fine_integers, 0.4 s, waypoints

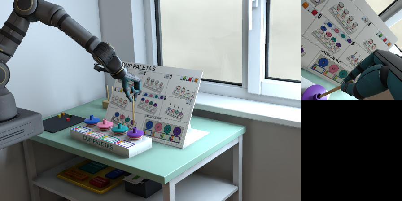R 409 -329 194, 3 0 -100, 96 -28 3, 0, tips 13 31 104, 14 46 105, 5 37 58. Base. Camera -711 -1347 640, 73 61 -29, 63 -78 -6
40932,-32902,19435,24951,18750,297,0,1283,3140,10397,1366,4570,10540,540,3658,5769,0,0,0

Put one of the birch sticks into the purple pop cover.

40941,-32858,16863,24749,18588,556,0,1339,3453,10308,1457,4217,10434,536,3655,5801,0,7,1
